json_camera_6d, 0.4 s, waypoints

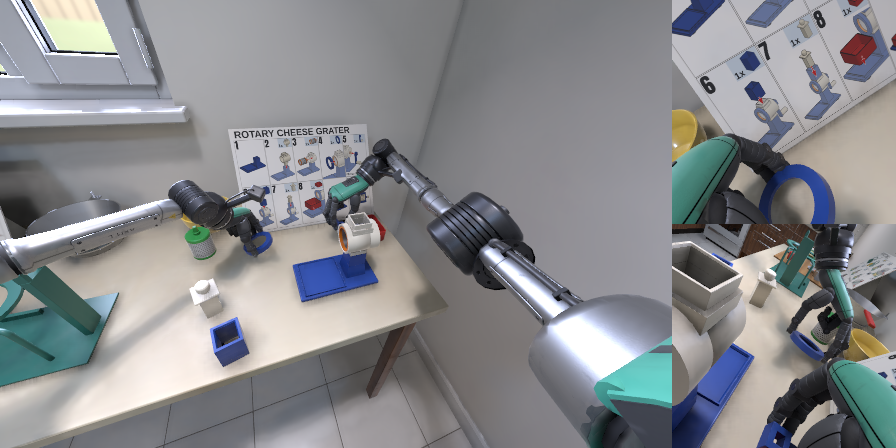R 10 0 634, -16 87 47, -92 4 -38, 16, tips 15 28 125, 23 60 126, 7 59 125, -10 42 56, -22 42 51. L -211 48 598, 21 77 60, 19 57 -80, 68, tips 16 -10 125, 24 -94 127, 6 -92 125, -10 -42 56, -22 -42 51. Base. Camera 470, 6 -78 -62
{"right": {"position": [0.010, 0.000, 0.634], "rotation": [0.349, 0.494, -0.796, -0.923, 0.036, -0.383], "gripper": 0.016, "thumb": [0.015, 0.028, 0.125], "index": [0.023, 0.060, 0.126], "middle": [0.007, 0.059, 0.125], "ring": [-0.010, 0.042, 0.056], "little": [-0.022, 0.042, 0.051]}, "left": {"position": [-0.211, 0.048, 0.598], "rotation": [0.959, -0.282, 0.024, 0.188, 0.571, -0.799], "gripper": 0.068, "thumb": [0.016, -0.010, 0.125], "index": [0.024, -0.094, 0.127], "middle": [0.006, -0.092, 0.125], "ring": [-0.010, -0.042, 0.056], "little": [-0.022, -0.042, 0.051]}, "base": [0.000, 0.000, 0.000]}

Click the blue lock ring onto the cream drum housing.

{"right": {"position": [0.052, -0.020, 0.609], "rotation": [0.126, 0.286, -0.950, -0.918, -0.329, -0.221], "gripper": 0.002, "thumb": [0.017, 0.052, 0.117], "index": [0.022, 0.049, 0.122], "middle": [0.005, 0.049, 0.120], "ring": [-0.010, 0.043, 0.056], "little": [-0.021, 0.041, 0.051]}, "left": {"position": [-0.141, 0.046, 0.564], "rotation": [0.751, -0.655, -0.087, 0.296, 0.452, -0.841], "gripper": 0.054, "thumb": [0.019, -0.059, 0.109], "index": [0.022, -0.072, 0.128], "middle": [0.005, -0.061, 0.118], "ring": [-0.011, -0.042, 0.056], "little": [-0.021, -0.042, 0.051]}, "base": [0.000, 0.000, 0.000]}
